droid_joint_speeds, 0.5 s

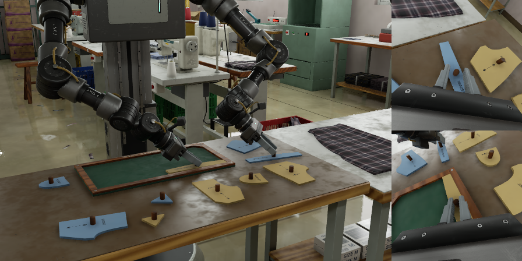R joints 48 13 -96 75 -17 -4 -134, 456 93 29, 10 77 -63, 99 -13 0, 13. L joints 35 40 -93 97 27 -96 -71, 456 375 33, 41 62 -67, 84 -55 0, 32. Torso joints 887. Camera 1723 -382 563, -89 33 -30, 35 94 -1

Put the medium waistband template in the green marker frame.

[0.00, 0.00, 0.00, 0.00, 0.00, 0.00, 0.00, 1.00, -0.03, -0.02, 0.03, -0.06, 0.00, 0.05, -0.01, 0.71, 0.000]
